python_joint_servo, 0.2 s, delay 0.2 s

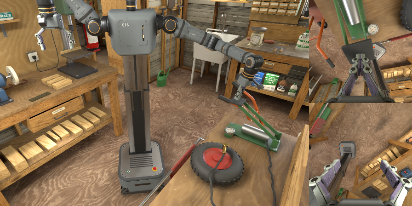R joints 4 145 110 145 -77 12, 404 -335 554, 0 0 -100, 0 -100 0, 106. L joints 4 68 75 71 -98 16, 383 578 231, -15 -9 -98, 50 -87 0, 0. Torso joints 922. Camera 1312 -6 814, -84 9 -53, 11 99 -1
right.servo_j([0.068, 2.539, 1.927, 2.522, -1.344, 0.204])
right.gripper.move(0.106)
left.servo_j([0.075, 1.190, 1.308, 1.237, -1.713, 0.281])
left.gripper.move(0.000)
torso.move(0.922)

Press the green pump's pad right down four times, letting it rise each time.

right.servo_j([0.063, 2.546, 1.925, 2.528, -1.342, 0.201])
left.servo_j([-0.083, 1.114, 1.346, 1.201, -1.559, 0.312])
